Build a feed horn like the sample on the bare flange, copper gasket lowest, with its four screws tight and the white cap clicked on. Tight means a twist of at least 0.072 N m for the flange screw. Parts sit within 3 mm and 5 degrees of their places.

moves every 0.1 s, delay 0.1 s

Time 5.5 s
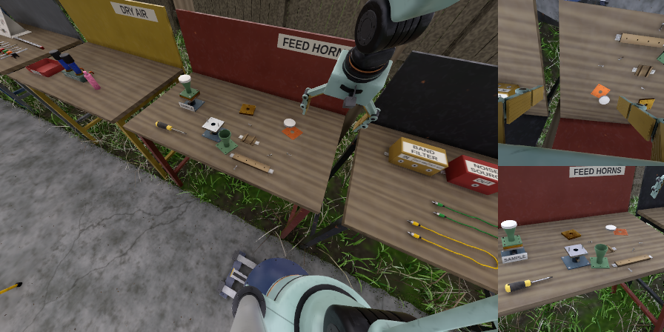C557 R577608373514594531411498546176e558443267

hold
R500499500500502501500
R499497501501504502500
R498497504502508504500
R497499508503513506500
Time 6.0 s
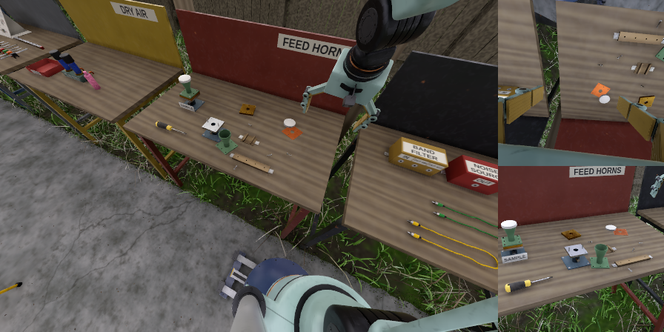C557 R577608373513594531413495550176e558442266

R497504513502518509500
R495508517502523511500
R494512520502529514500
R493515521503533516460
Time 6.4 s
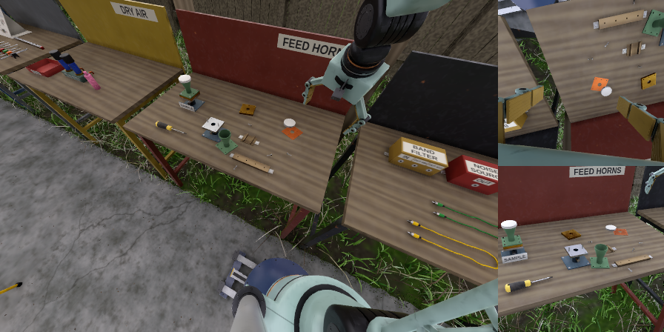C557 R575610379509595531435482574176e559444271

R493516523502536517460
R492518523502538518460
R492521525504536516460
R492523527508532513460
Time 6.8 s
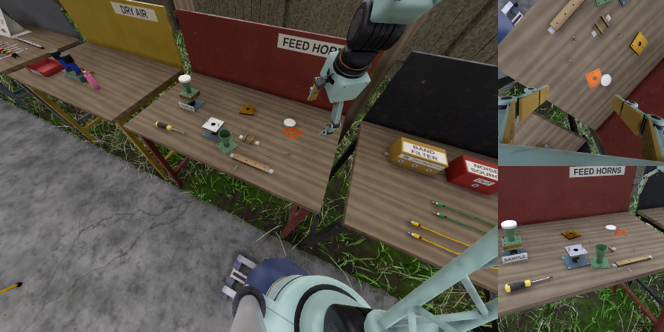C557 R572617390502595530492470595149e561449283

R492520525510526509460
R494517520510520507460
R494514517509516506466
R494515517509515506500
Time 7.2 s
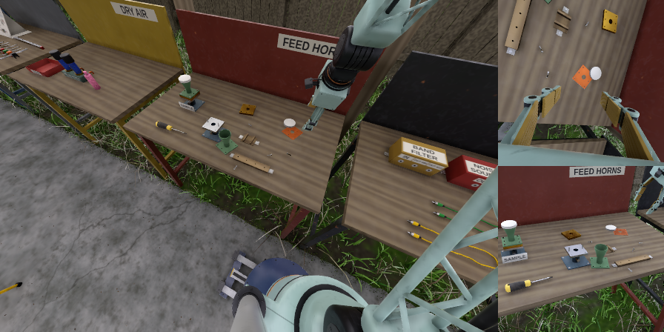C557 R569626400502591540532461586098e561454294

R493514517508515506500
R494513515508515507500
R494513516508515508500
R493513516508514508500
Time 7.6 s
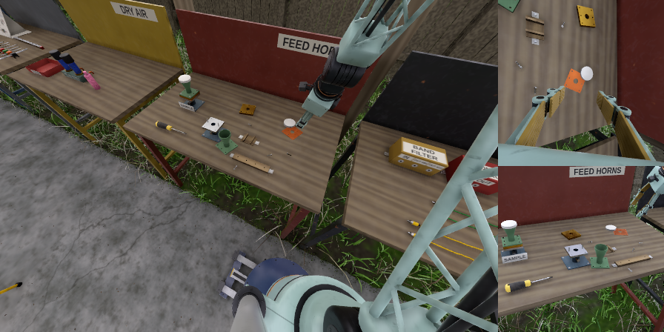C557 R567633407504587550555456571085e559458302

R492517519508516510500
R491522523510522514500
R492525527510528517500
R492524525506533520500
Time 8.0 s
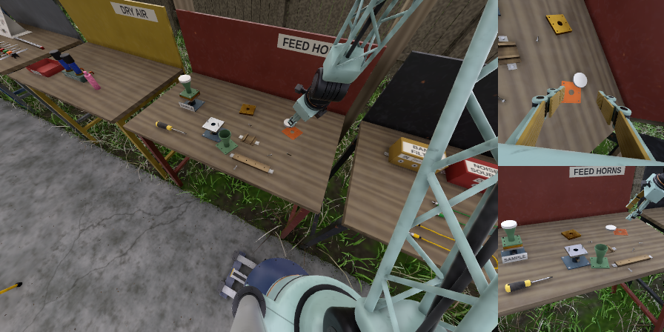C557 R564641416506581559581462545085e557465313

R492521522504534521500
R494519519503530519500
R495516515503524515500
R496511512502518512500
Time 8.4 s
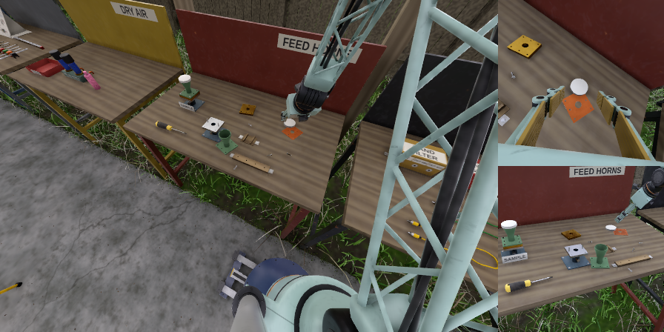C557 R561650426511580559599488499085e553474325

R497508508502513508500
R499505506501509505500
R498503503501505503500
hold
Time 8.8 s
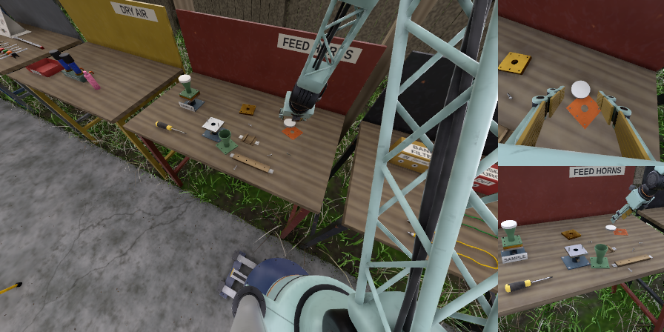C557 R560653429513580559598499480085e551478330

hold
R500500500
hold
hold
R502505506500500500497
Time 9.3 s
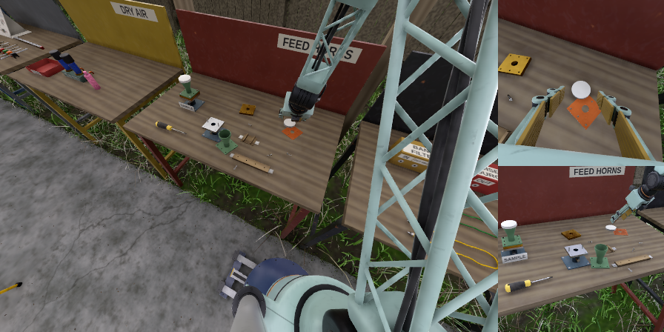C557 R560653429512580559598500479085e550479330

R504512514
R506522524
R506528528
R506531524
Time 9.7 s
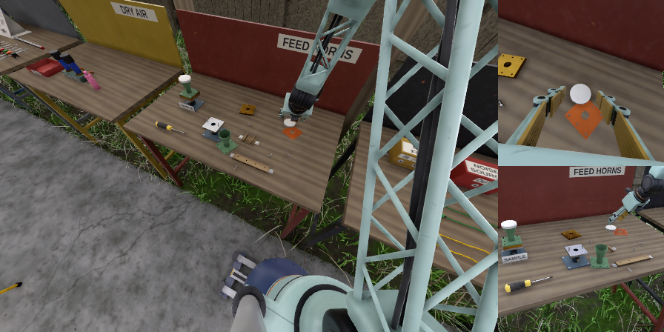C557 R561660437512580558598500479082e551484336

R504529516
R502519507
R501510502
R500503499
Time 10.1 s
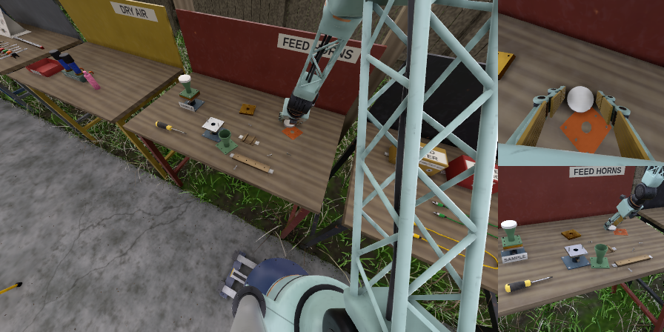C557 R563671443512580558598500479082e553494345

R500501500500500500479
hold
hold
hold
hold
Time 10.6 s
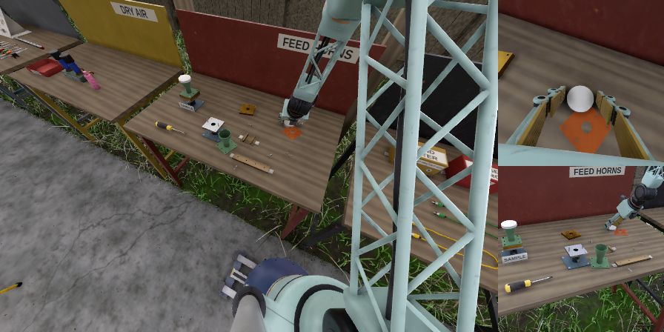C557 R563671443512580559598500479082e553495346

hold
hold
hold
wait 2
R500498500500498500504
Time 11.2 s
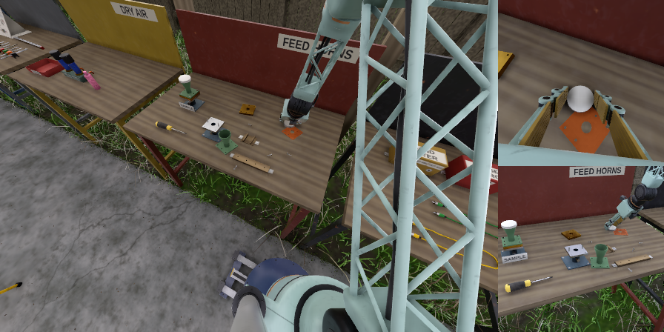C557 R563671443513580559598500479068e553495346

R500495501500496500500
R501491504500493501500
R502490507500489501500
R504492509500487501500
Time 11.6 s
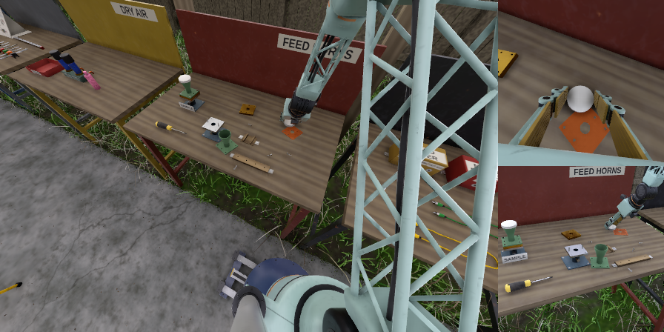C557 R563669443509580559599500485068e555494345

R505495511500487501500
R505497514501488501500
R505499514501489501500
R505501514501489500500
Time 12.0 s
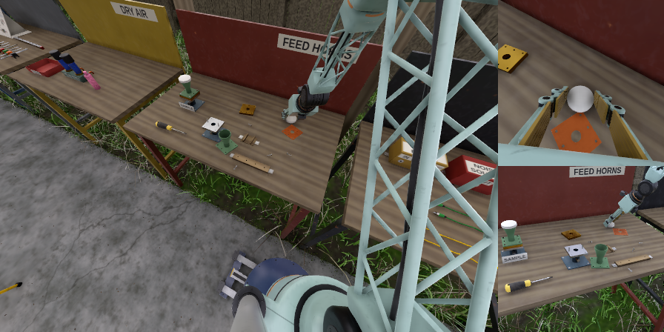C557 R565667448498580560600500503068e562493344

R506503513500489500500
R505503512500489501500
R504505510501488501500
R503508507501488500500
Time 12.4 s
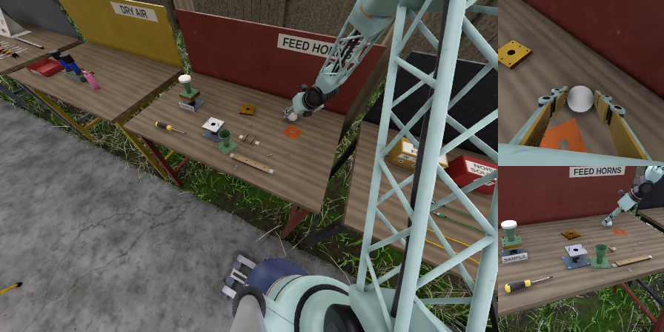C557 R567668454489580558598500519068e569497347

R502510505501489500500
R501507503500493501500
R500504501500497501500
hold
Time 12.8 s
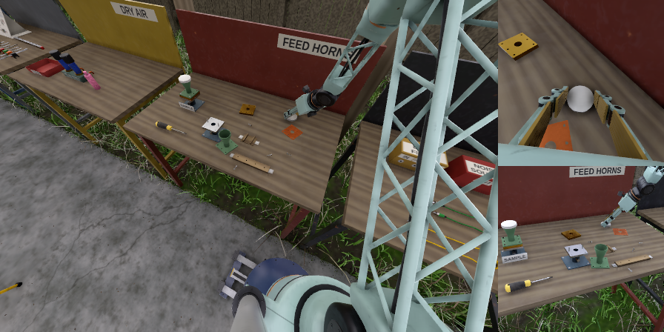C557 R568671456480580556594500534068e575502349

R500501500500500500515
hold
hold
R500500500
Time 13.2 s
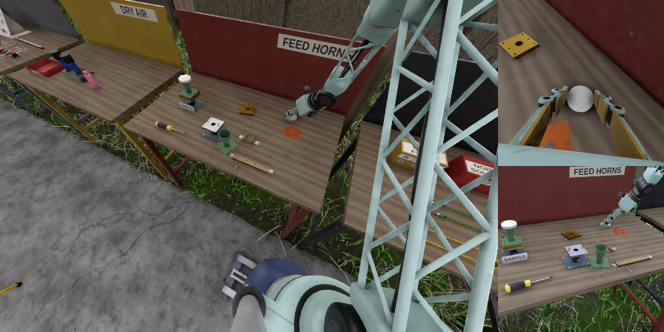C557 R568672456479580556594501535070e576502350

hold
hold
hold
hold
R500496495500499500520
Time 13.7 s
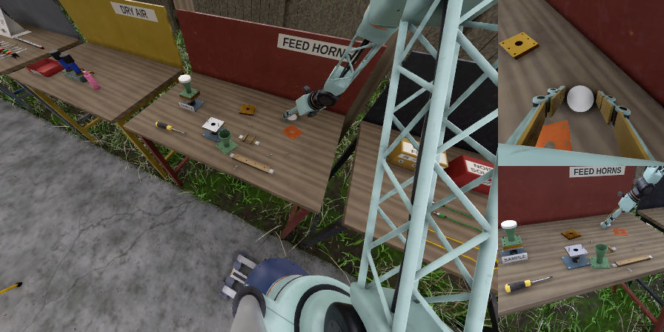C557 R568672456479580556594501535083e576502350

R499492489500497500500
R499487480500494499500
R498485471500491499500
R497481462500488500500
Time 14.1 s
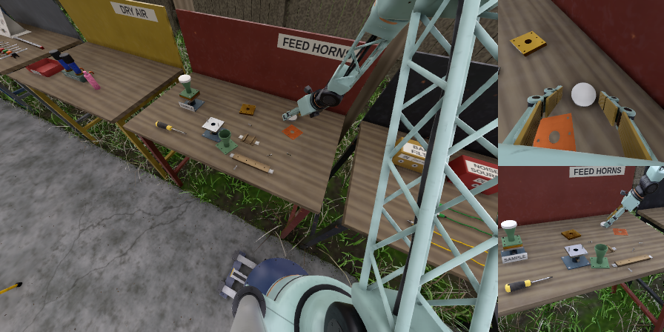C557 R568668450476580555591499540102e577498347

R496480457499485501500
R496483458498485501500
R496487463498486501500
R496493473498489501500
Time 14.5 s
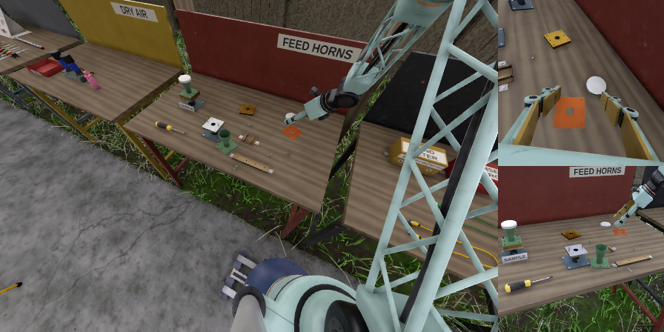C557 R566659433467580550582498557103e581489337

R498495483498493501500
R498499492498496501500
hold
R500501500
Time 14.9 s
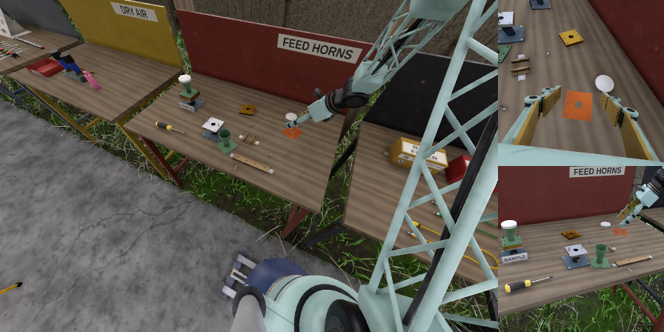C557 R566657427462580546577500564103e583485334

hold
hold
hold
R500506500
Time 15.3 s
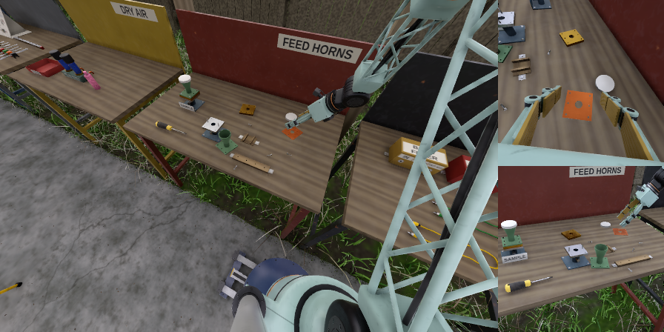C557 R566658427462580545576500564103e584486334

R500513500
R500523500
R500527499
R500524500
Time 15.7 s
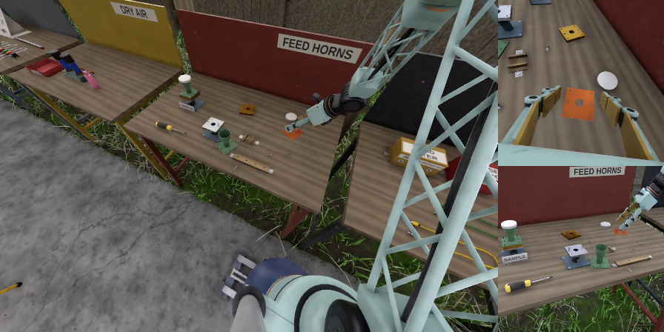C557 R566665427461581545576500565103e584489337

R500516500
R500507499
hold
hold
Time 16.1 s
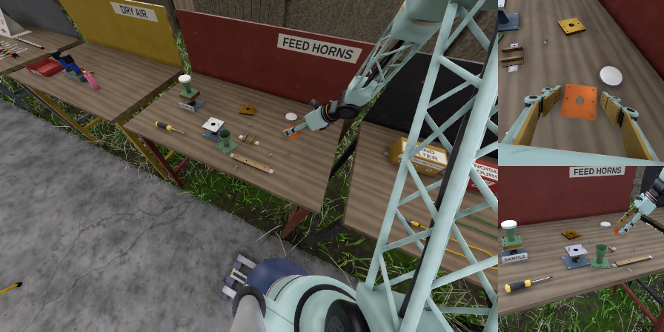C557 R566671426461580545576500564104e586495342

R500500500
hold
R500502500
R500504500
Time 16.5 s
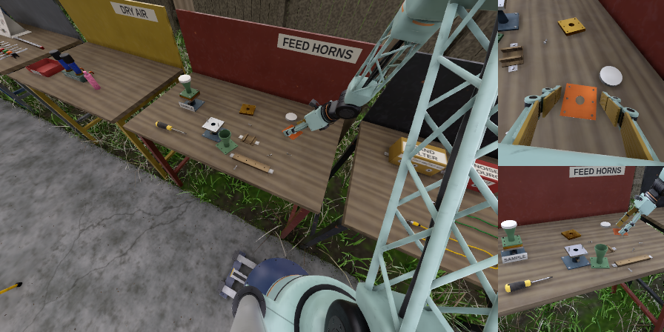C557 R566671426462580545576500564103e586495342

R500506500
R500506500
R500505500
R500500500
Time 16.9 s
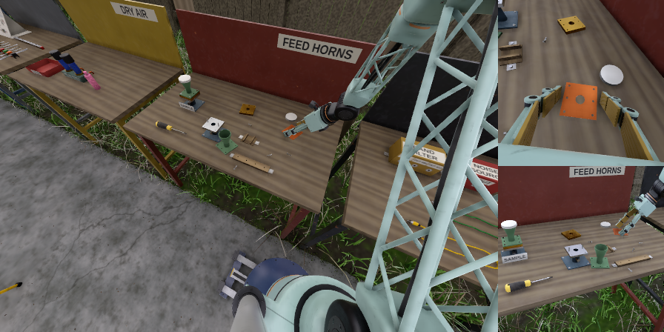C557 R566673427462580546576500564104e586496343

hold
hold
hold
hold
hold
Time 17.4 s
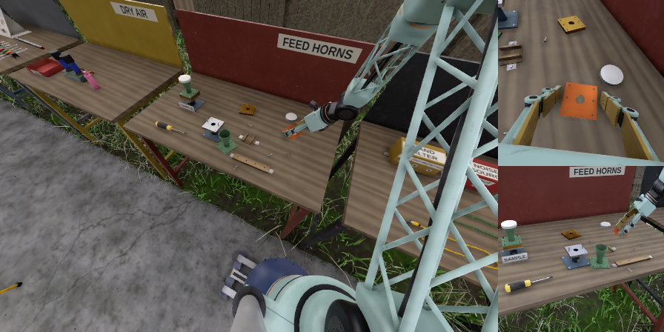C557 R566672426462580545577500564104e586496343

hold
R500500500500500500472
hold
hold
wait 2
